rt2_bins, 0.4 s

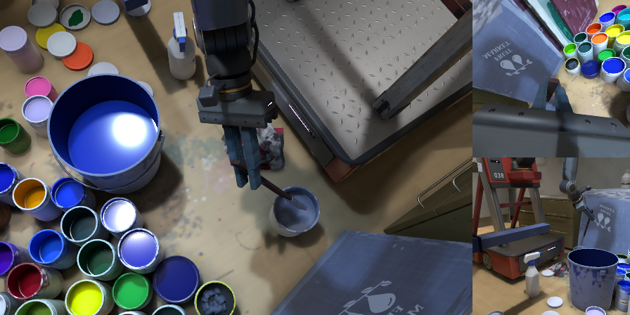R 549 188 372, 21 70 -68, 52 -68 -53, 17. Camera 739 322 1172, -23 -22 -95, -83 56 7

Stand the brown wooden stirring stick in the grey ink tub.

0 120 133 79 128 128 130 255
